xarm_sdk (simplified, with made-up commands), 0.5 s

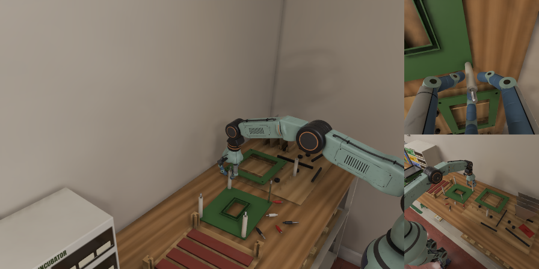R 720 -93 912, 12 -9 -99, 80 -58 15, 27, tips 0 -23 147, 18 10 146, -19 10 146. Base. Camera 68 1031 1739, 53 -73 -44, -80 -60 2
arm.set_servo_cartesian([720.0, -93.4, 911.9, 171.6, 0.1, 54.0])
arm.set_gripper_position(164)
arm.move_thumb(0.0, -23.1, 146.6)
arm.move_index(18.1, 10.3, 146.3)
arm.move_middle(-18.5, 10.3, 146.4)
base.move(0.0, 0.0, 0.0)

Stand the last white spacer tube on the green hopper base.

arm.set_servo_cartesian([720.0, -93.4, 933.2, 171.6, 0.1, 54.0])
arm.set_gripper_position(216)
arm.move_thumb(0.0, -26.6, 146.6)
arm.move_index(22.3, 12.5, 146.5)
arm.move_middle(-23.0, 12.7, 146.4)
base.move(-0.2, 0.0, 0.0)
